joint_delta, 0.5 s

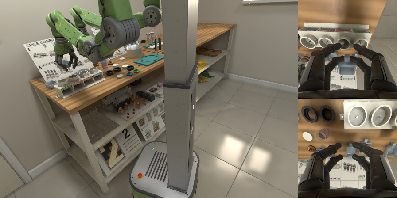R joints -6 0 64 48 126 135 63, 567 -162 1011, 9 -4 -100, 33 94 -1, 27, tips 18 -22 147, 18 21 147, -18 21 147, -18 -21 147. L joints -17 -10 61 66 47 -128 -47, 536 52 1012, 23 -9 -97, 34 94 0, 29, tips 18 22 147, 18 -23 147, -18 -13 145, -18 14 145. Torso joints 809. Base. Camera -269 740 1333, 36 -77 -53, -93 -36 -9

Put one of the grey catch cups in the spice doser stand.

R429645296465595343674501i500501501m500501501r500499501 L619252465730484582335499t501500500i500500500m500516493r500484493 B500500500
